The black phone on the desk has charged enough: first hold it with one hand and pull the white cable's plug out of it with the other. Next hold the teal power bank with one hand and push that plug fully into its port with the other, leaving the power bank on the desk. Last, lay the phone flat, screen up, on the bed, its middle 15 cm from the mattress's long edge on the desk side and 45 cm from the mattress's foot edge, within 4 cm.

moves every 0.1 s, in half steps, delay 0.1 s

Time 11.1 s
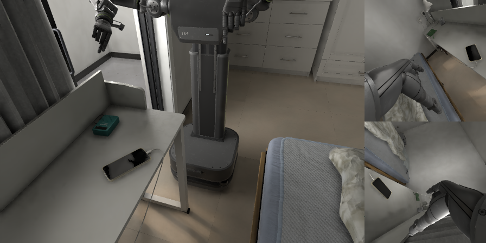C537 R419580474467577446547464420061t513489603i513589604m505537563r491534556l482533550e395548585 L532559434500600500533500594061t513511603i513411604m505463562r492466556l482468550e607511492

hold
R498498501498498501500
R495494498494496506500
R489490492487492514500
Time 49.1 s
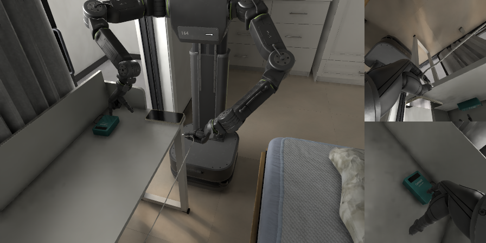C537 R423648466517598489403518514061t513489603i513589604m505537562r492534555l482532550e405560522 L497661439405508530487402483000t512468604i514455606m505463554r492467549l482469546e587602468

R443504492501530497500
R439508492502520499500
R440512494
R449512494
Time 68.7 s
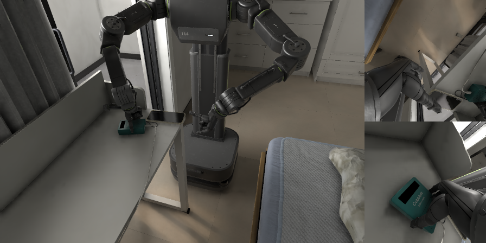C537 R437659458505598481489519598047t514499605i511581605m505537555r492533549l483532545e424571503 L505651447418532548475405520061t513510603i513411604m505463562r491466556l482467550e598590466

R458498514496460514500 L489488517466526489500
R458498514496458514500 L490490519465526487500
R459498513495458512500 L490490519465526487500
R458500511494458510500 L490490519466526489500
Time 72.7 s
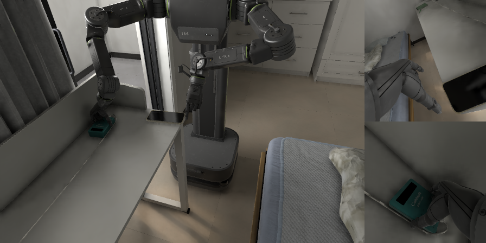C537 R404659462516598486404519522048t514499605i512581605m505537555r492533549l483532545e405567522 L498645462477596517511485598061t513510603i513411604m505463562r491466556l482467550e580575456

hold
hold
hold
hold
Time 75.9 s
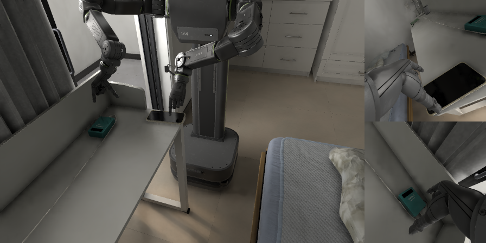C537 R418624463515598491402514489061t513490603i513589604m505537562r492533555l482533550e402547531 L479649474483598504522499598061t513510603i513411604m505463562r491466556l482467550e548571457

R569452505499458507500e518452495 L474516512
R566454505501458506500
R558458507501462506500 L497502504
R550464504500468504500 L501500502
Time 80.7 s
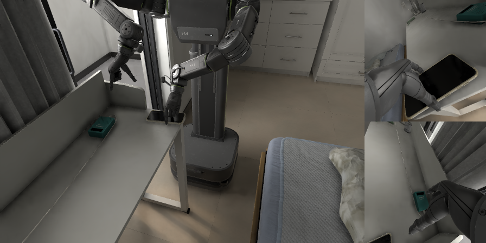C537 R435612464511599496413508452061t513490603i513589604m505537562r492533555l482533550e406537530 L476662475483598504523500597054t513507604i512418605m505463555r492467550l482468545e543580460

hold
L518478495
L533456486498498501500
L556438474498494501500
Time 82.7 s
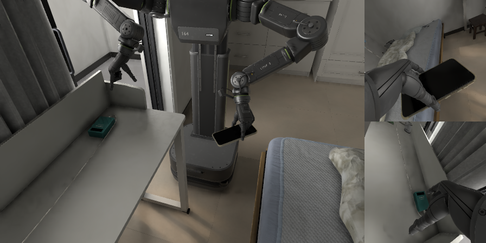C537 R435612464511599496413508452061t513490603i513589604m505537562r492533555l482533550e406537530 L553661438483598495469499595054t512507604i512418605m505463555r492467550l482468545e615575471

L608538452497478499500e537508534
L608538452497478499500e529504528
L608538452498476501500
L608538452500476500500
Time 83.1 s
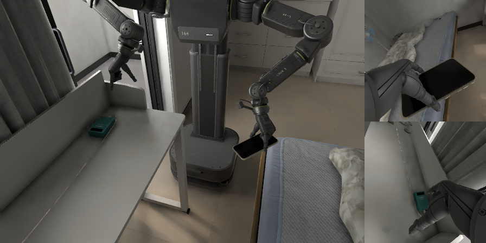C537 R435612464511599496413508452061t513490603i513589604m505537562r492533555l482533550e406537530 L572668428484598493457500590054t512507604i512418605m505463555r492467550l482468545e621576477

L608536452500478500500
L608536452499478498500
L608536452499478498500
L606536451499478498500
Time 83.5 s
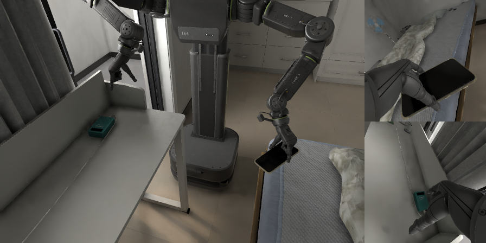C537 R436612464511599496413508452061t513490603i513589604m505537562r492533555l482533550e406537530 L592676419485598491445499583054t512507604i512418605m505463555r492467550l482468545e622578479

L602536453500478500500
L595532457498480501500
L584528461497482499500
L570522469499486498500
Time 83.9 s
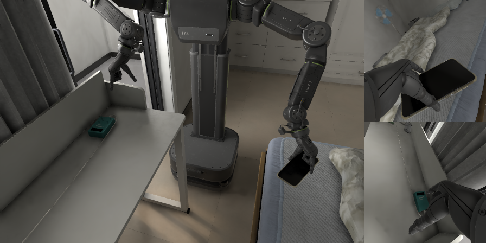C537 R436612464511599496413508452061t513490603i513589604m505537562r492533555l482533550e406537530 L609682410486598489435499576054t512507604i512418605m505463555r492467550l482468545e620582478

L553516476499488498500
L529508486
hold
hold
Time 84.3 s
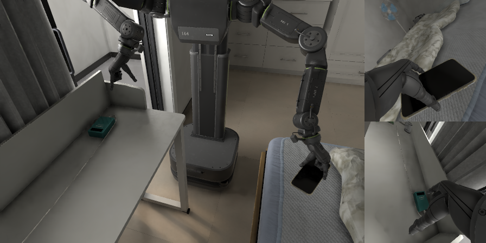C537 R436612464511599496413508452061t513490603i513589604m505537562r492533555l482533550e405537530 L617685407487598488431500572054t512507604i512418605m505463555r492467550l482468545e618585477

L498496501
hold
hold
L499496503
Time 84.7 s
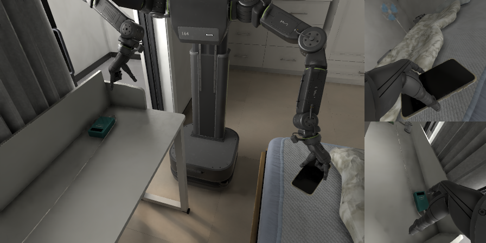C537 R436612464511599496413508452061t513490603i513589604m505537562r492533555l482533550e406537530 L617685407487599488431500572054t512507604i512418605m505463555r492467550l482468545e617585477

hold
L497496504
L496496505
hold
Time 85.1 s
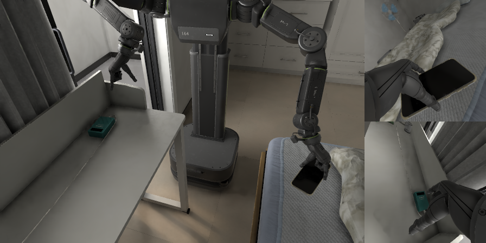C537 R436612464511599496413508452061t513490603i513589604m505537562r492533555l482533550e406537530 L616685407487599488431500572054t512507604i512418605m505463555r492467550l482468545e618585477

hold
hold
hold
R499506503e502506499 L499502503e497504495
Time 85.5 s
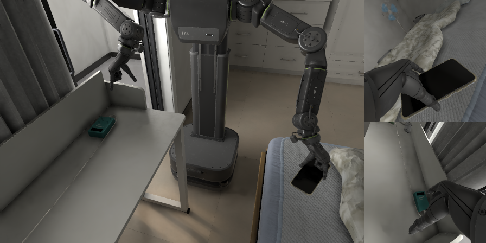C537 R436612464511599496413508452061t513490603i513589604m505537562r492533555l482533550e406537530 L616685407487599488431500572054t512507604i512418605m505463555r492467550l482468545e618585477

R499520503e502518499 L499516503e497516495
R499536503e502536499 L499532503e497534495
R499550503e499550498 L501548502e496550497
R499560503e500558496 L500558500e492560498
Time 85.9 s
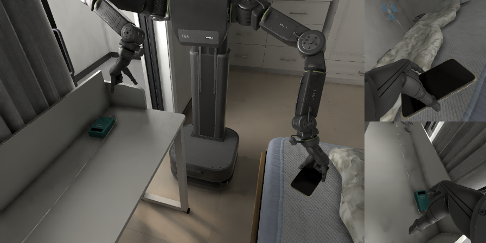C537 R436617464511599496413508452061t513490603i513589604m505537562r492533555l482533550e406542530 L616691407487599488431500572054t512507604i512418605m505463555r492467550l482468545e617590476

R497562504e500558496 L499558503e492562498
R497554504e501552497 L497550504e496554497
R499550503e500550500 L499546503e497552499
R499548503e502550499 L498546501e497550499
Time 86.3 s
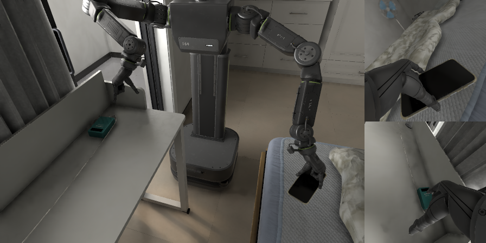C537 R436628464511599496413508452061t513490603i513589604m505537562r492533555l482533550e406552530 L616701407487599488431500572054t512507604i512418605m505463555r492467550l482468545e616600476

R499548503e500552500 L498546501e499552498
R498552501e500554500 L498550501e497554499
R498552501e500554500 L499548503e500552500
R499552503e500554500 L499548503e500554500
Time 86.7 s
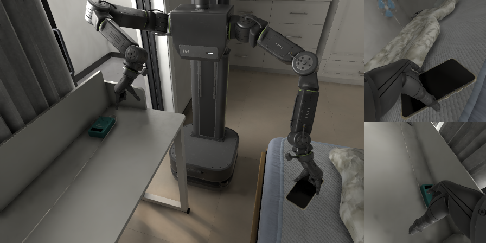C537 R436637464511599496413508452061t513490603i513589604m505537562r492533555l482533550e406561530 L616711407487599488431500572054t512507604i512418605m505463555r492467550l482468545e616609476

R499548503e500552500 L499546503e500550500
R499540503e499548503 L499538503e503546501
R499528503e499536503 L501524502e505532502
Re501518502
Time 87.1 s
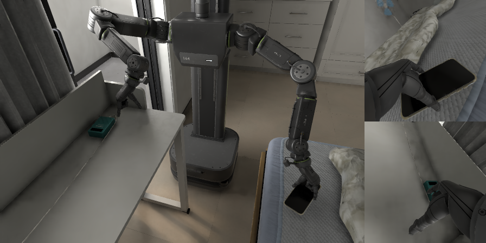C537 R436644464511599496413508452061t513490603i513589604m505537562r492533555l482533550e406568530 L616718407488599488431500572054t512507604i512418605m505463555r492467550l482468545e617616476

hold
hold
L498498501
hold
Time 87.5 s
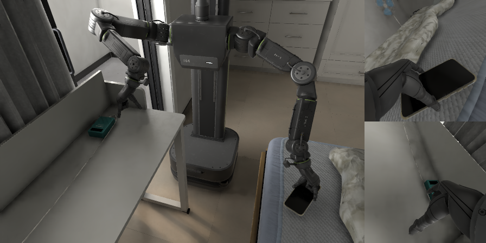C537 R436645464511599496413508452061t513490603i513589604m505537562r492533555l482533550e406570530 L616719407487599488431500572054t512507604i512418605m505463555r492467550l482468545e618618477

hold
L499514503
L499532503
L497546504
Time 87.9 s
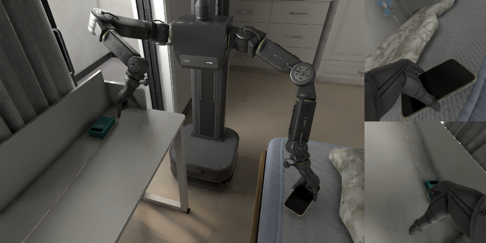C537 R436645464511599496413508452061t513490603i513589604m505537562r492533555l482533550e406570530 L616721407487599488431500572054t512507604i512418605m505463555r492467550l482468545e616620476

L496548502
L498542501
L498532501
L498522501
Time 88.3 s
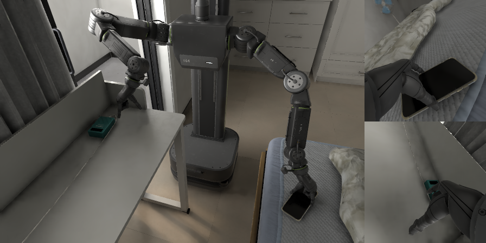C537 R436645464511599496413508452061t513490603i513589604m505537562r492533555l482533550e406570530 L616730407487598488431500572054t512507604i512418605m505463555r492467550l482468545e611627475

L499516503
hold
L499502503
hold
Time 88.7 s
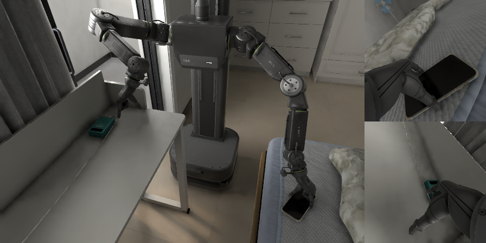C537 R436645464511599496413508452061t513490603i513589604m505537562r492533555l482533550e406570530 L616732407487598488431500572054t512507604i512418605m505463555r492467550l482468545e609629475

hold
Lt498507498i500494499
Li500491497
Li500489497
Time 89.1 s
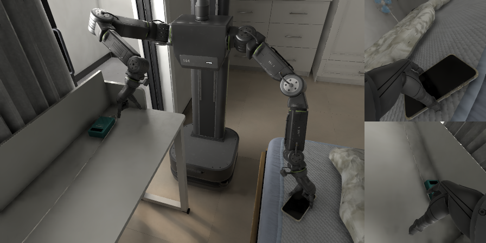C537 R436645464511599496413508452061t513490603i513589604m505537562r492533555l482533550e406570530 L616732407487598488431500572059t511510603i512414605m505463555r492467550l482468545e609629475

L500500500i500490496l500501501
Li503497499
Li505499500
L499498503i505501501
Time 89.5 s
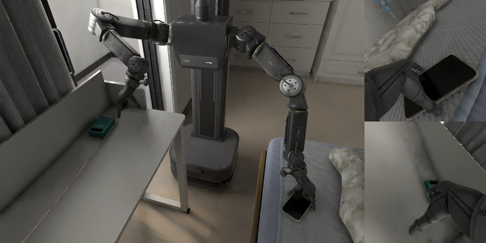C537 R436645464511599496413508452061t513490603i513589604m505537562r492533555l482533550e406570530 L616732407487598488431500572066t510514602i515407602m505463555r492466550l482468546e609630475

Li503501501
Li502501501
Li501499500
hold
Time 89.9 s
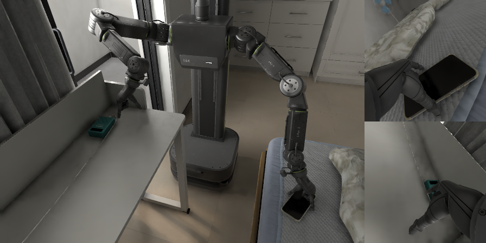C537 R436645464511599496413508452061t513490603i513589604m505537562r492533555l482533550e406570530 L616732407487598488431500572066t510514602i518407603m505463555r492466550l482468546e609630475

hold
L501486502
L501476502
L501468502
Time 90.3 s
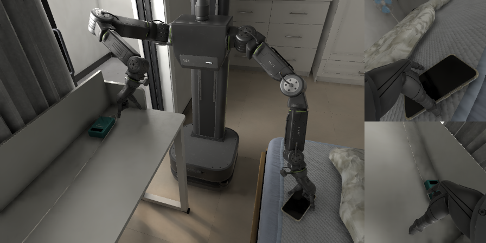C537 R436645464511599496413508452061t513490603i513589604m505537562r492533555l482533550e406570530 L616731407488599488431500572067t510514602i518406602m505463555r492466550l482468546e609629475

L498470501e512474498
L499480503e507482496
hold
L499496503
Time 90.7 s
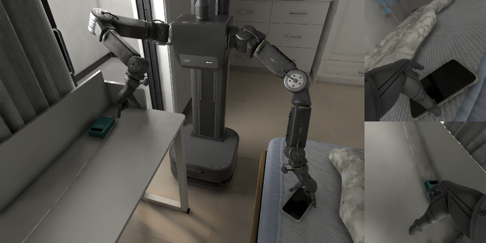C537 R436646464511599496413508452061t513490603i513589604m505537562r492533555l482533550e406570530 L616727407487598488431500572067t510514602i518406602m505463555r492466550l482468546e612625475

hold
hold
hold
hold
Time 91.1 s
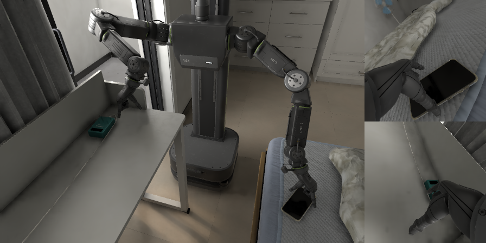C537 R436645464511599496413508452061t513490603i513589604m505537562r492533555l482533550e406570530 L616727407487598488431500572067t510514602i518406602m505463555r492466550l482468546e612624475

L500498500
hold
L500498500
hold
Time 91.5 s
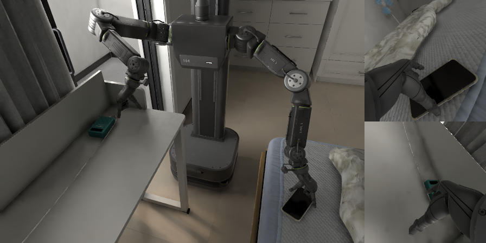C537 R436645464511599496413508452061t513490603i513589604m505537562r492533555l482533550e406570530 L616727407487598488431500572067t510514602i518406602m505463555r492466550l482468546e612625475

hold
R499494503 L498494501
R499482503e500486500 L498482501e496486497
R498466501e500468500 L501466502e497470499
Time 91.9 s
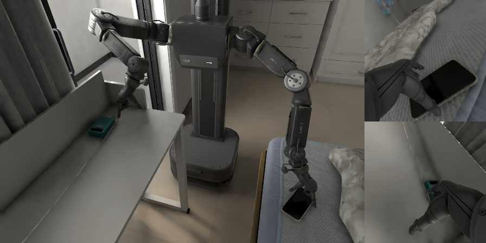C537 R436645464511599496413508452061t513490603i513589604m505537562r492533555l482533550e406570530 L616726407487598488431500572067t510514602i518406602m505463555r492466550l482468546e612624475

R498448501e500454500 L501448502e500452500
R499440503e501448502 L499438503e504444500
R499442503e501450502 L498440501e503446501
R499450503e500452500 L498448501e499452498
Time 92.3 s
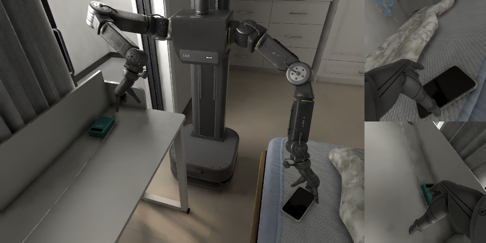C537 R436635464511599496413508452061t513490603i513589604m505537562r492533555l482533550e406561531 L616716407487598488431500572067t510514602i518406602m505463555r492466550l482468546e613614475

R499456503e501456497 L498454501e495458498
R499452503e501452497 L499452503e497454499
R499452503e501452497 L499450503e497454499
R499456503e500454496 L501454502e492458498
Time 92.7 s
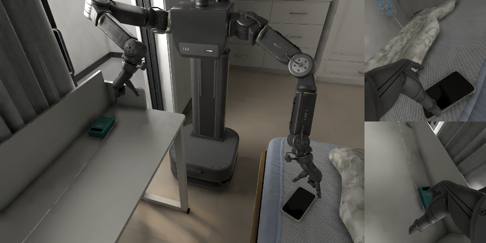C537 R435626464511599496413508452061t513490603i513589604m505537562r492533555l482533550e406552531 L616708407487598488431500572067t510514602i518406602m505463555r492466550l482468546e613606475

R499472503e501464493 L499468503e489470497
hold
L499496503
hold
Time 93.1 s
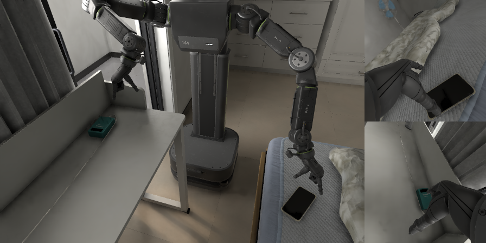C537 R435623464511599496413508452061t513490603i513589604m505537562r492533555l482533550e406548530 L616705407487599488431500572067t510514602i518406602m505463555r492466550l482468546e612602475

hold
hold
hold
hold
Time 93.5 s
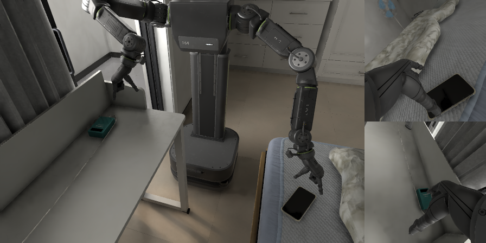C537 R435623464511599496413508452061t513490603i513589604m505537562r492533555l482533550e406548530 L616705407487598488431500572067t510514602i518406602m505463555r492466550l482468546e612602475

hold
hold
hold
hold
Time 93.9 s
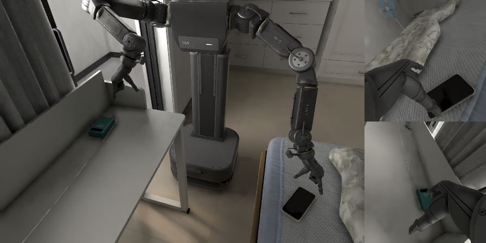C537 R435623464511599496413508452061t513490603i513589604m505537562r492533555l482533550e406548530 L616705407487598488431500572067t510514602i518406602m505463555r492466550l482468546e612602475

hold
hold
hold
hold
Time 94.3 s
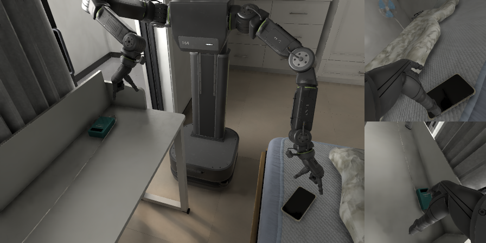C537 R435623464511599496413508452061t513490603i513589604m505537562r492533555l482533550e406548530 L616705407487598488431500572067t510514602i518406602m505463555r492466550l482468546e612602475

hold
hold
hold
hold
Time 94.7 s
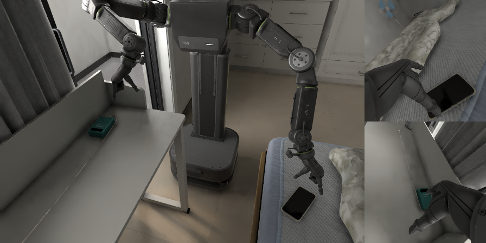C537 R435623464511599496413508452061t513490603i513589604m505537562r492533555l482533550e406548530 L616705407487598488431500572067t510514602i518406602m505463555r492466550l482468546e612602475

done
